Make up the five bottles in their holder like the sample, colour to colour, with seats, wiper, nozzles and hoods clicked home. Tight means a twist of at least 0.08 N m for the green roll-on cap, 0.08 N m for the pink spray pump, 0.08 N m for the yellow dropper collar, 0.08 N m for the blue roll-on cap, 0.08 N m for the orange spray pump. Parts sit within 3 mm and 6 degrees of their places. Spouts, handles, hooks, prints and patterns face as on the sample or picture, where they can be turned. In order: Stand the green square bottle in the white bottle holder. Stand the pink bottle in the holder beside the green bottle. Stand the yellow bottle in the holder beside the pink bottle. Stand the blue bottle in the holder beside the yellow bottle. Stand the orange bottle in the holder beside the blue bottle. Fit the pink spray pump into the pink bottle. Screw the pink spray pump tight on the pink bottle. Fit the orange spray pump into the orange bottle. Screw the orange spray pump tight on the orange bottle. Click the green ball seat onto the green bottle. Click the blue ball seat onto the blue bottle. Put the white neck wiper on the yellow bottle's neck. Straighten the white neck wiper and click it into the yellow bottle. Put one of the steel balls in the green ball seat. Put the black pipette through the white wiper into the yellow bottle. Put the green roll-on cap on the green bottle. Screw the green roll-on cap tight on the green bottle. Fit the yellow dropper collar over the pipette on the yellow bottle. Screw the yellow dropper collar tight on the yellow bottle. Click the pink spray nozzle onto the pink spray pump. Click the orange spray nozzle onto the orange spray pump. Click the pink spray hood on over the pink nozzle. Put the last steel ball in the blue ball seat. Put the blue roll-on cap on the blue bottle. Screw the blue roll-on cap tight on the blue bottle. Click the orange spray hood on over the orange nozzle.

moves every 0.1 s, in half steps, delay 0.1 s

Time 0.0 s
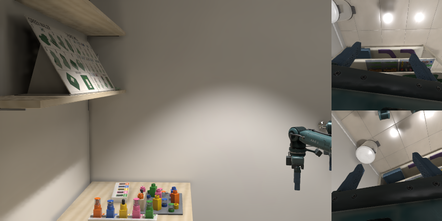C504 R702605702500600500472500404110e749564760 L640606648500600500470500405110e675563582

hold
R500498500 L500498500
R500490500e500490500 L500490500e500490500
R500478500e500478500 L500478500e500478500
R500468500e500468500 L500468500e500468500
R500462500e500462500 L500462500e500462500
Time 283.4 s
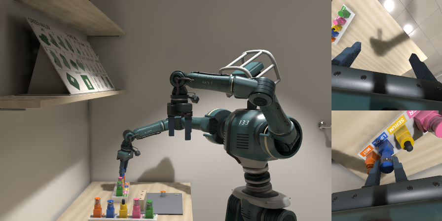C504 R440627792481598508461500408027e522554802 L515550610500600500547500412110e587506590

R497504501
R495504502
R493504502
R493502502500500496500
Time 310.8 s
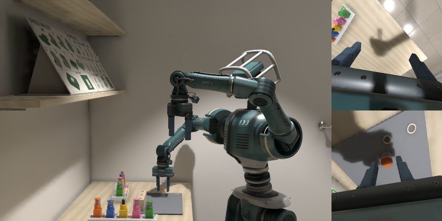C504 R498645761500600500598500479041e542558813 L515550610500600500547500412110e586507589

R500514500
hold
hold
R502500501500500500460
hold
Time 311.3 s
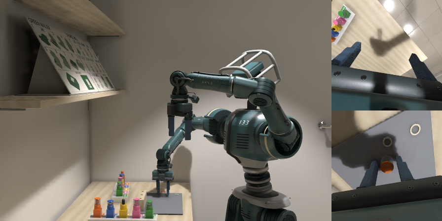C504 R498649761500600500598500479041e539557812 L515550610500600500547500412110e586507589

hold
hold
hold
hold
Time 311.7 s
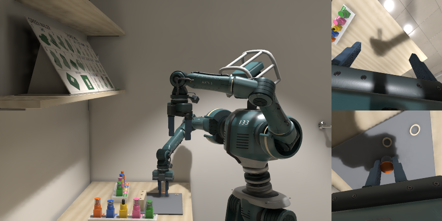C504 R499649761500600500598500479026e540557812 L515550610500600500547500412110e586507589

R498496499
R492476503
R486452510
R467440526
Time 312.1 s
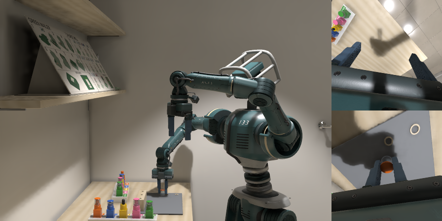C504 R497646762500600500598500479025e541557813 L515550610500600500547500412110e586507589

R446440542
R430448550
R425458557
R422464560
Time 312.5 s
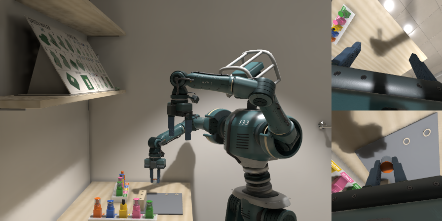C504 R485633771500600500598500479025e544557814 L515550610500600500547500412110e586507589

R422470560
R420474560
R419474561
R421476562
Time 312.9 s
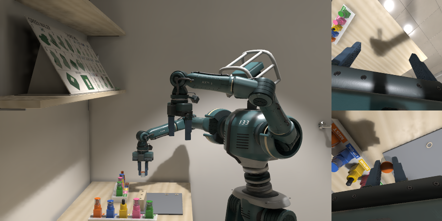C504 R468627784500600499598500479025e538556811 L515550610500600500547500412110e586507589

R422476560
R420478560
R422480560
R428484556
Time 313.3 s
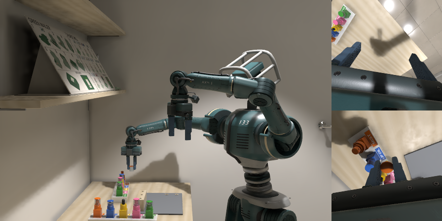C504 R450621797500600499598500479025e526554805 L515550610500600500547500412110e586507589

R439490548e435492446 Le500500500
R457502535
R472508524
R489510513
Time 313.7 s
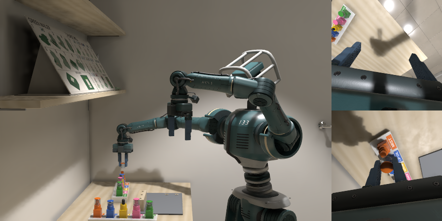C504 R439620806500600499598500479025e513553794 L515550610500600500547500412110e586507589

hold
hold
hold
R499504502
R500510504501500498500
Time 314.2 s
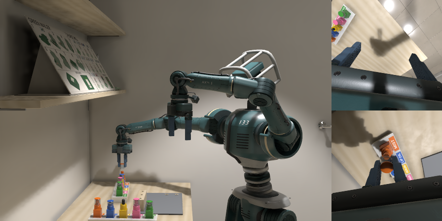C504 R438621807499600500598500479025e511554792 L515550610500600500547500412110e586507589

R501516503
R499520502
R500522500
R500522500
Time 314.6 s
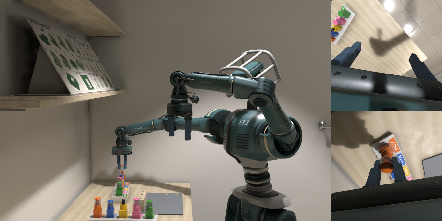C504 R438624808500600500598500479025e509555791 L515550610500600500547500412110e586507589

R500516500
R500512500
R500510500
R500508500
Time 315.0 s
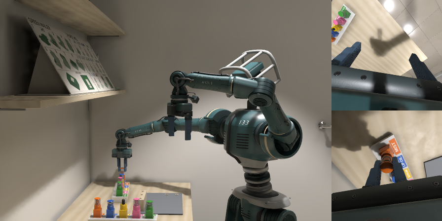C504 R438628808500600500598500479025e509557790 L515550610500600500547500412110e586507589

R500506500
R500506500
R500508500
R500508500
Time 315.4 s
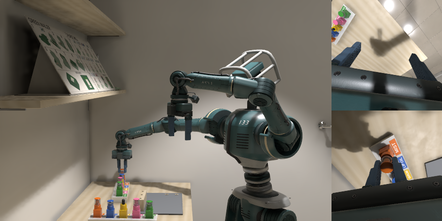C504 R438630808500600500598500479025e508558789 L515550610500600500547500412110e586507589

hold
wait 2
R500504500
R500508500
R500512500
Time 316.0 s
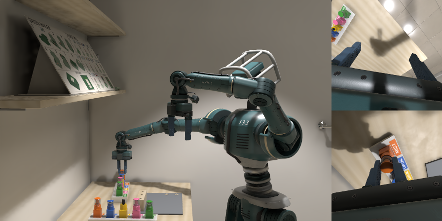C504 R438631808500600500598500479025e508558789 L515550610500600500547500412110e586507589

R500520500
R499526502
R499532502
hold
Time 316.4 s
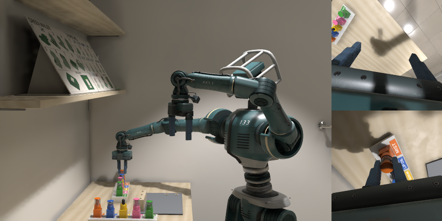C504 R438631808499600500598501479025e508559788 L516550610499600500547500412110e586507589

R500532500
hold
hold
R500524500
R500516500
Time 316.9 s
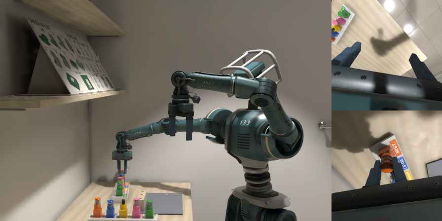C504 R438631808499600500598501479025e507559788 L516550609499600500547500412110e586507589

R500510500
R500504500500500500511
R502502501
hold
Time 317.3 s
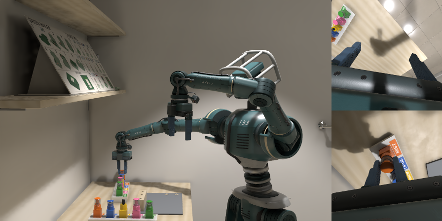C504 R438631808500600500598500479032e508559789 L515550610500600500547500412110e586507589

hold
R500494500
R498476499
R500452500500500500524
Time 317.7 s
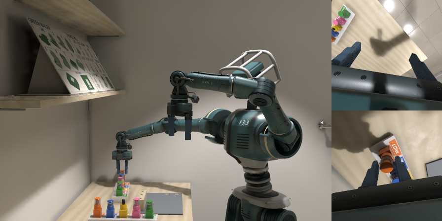C504 R438630808500600500598500479036e509558789 L515550610500600500547500412110e586507590

R509432499
R522422498
R548436497
R570456496
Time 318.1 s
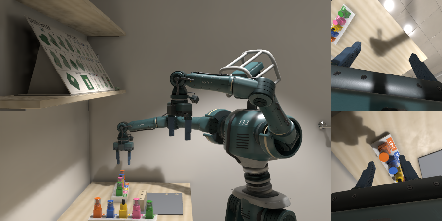C504 R441615807499600500598501479059e514553795 L515550610500600500547500412110e586507589

R574472498
R567478498
R555484497
R539488498
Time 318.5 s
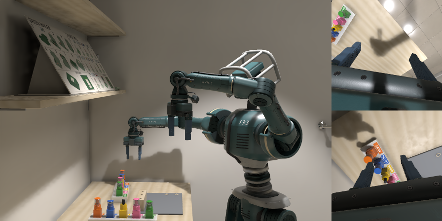C504 R456609807499600500598501479060e531555808 L515550610500600500547500412110e586507589

R522494500
R507500498
hold
hold
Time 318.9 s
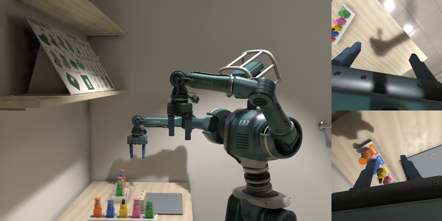C504 R460608807499600500598501479060e536556811 L515550610500600500547500412110e586507589

hold
hold
hold
hold
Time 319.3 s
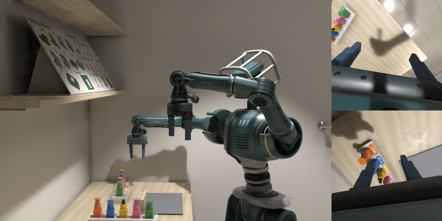C504 R460608807500600500598500479060e536556810 L515550610500600500547500412110e586507589

hold
hold
hold
hold
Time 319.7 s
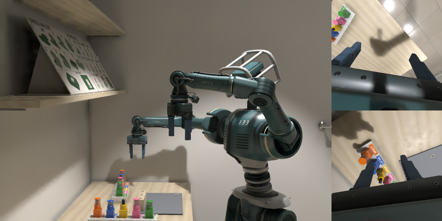C504 R460608807500600500598500479060e536556810 L515550610500600500547500412110e586507589

done
